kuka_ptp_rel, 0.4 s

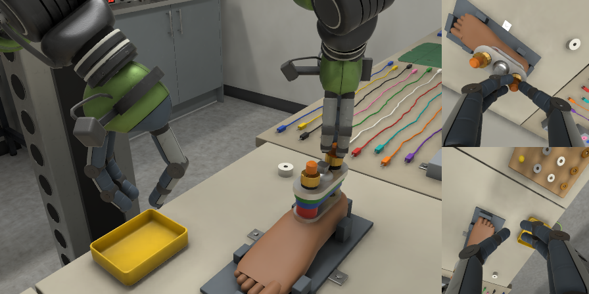R joints 12 3 102 27 -75 136, 530 -270 199, 0 0 -100, -85 -52 0, 17, tips 0 -17 145, 12 16 147, -12 16 147. L joints -23 41 40 -23 -110 -41, 612 38 165, 2 -5 -100, -49 87 -5, 11, tips 0 13 143, 12 -12 144, -12 -19 147. Torso joints 843. Base. Camera 865 -500 464, -60 65 -47, 75 66 -4

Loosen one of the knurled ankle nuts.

R: PTP_REL {A1 0.01, A2 0.10, A3 -0.18, A4 0.01, A5 0.03, A6 -0.03}
R: GRIP(16.8)
L: PTP_REL {A1 -1.39, A2 -10.24, A3 17.37, A4 -8.62, A5 20.50, A6 -42.88}
L: GRIP(12.5)
L: SET_thumb({thumb_x 0.0, thumb_y 2.6, thumb_z 1.5})
L: SET_index({index_x 0.0, index_y -2.4, index_z 2.6})
L: SET_middle({middle_x 0.0, middle_y 5.0, middle_z -1.3})
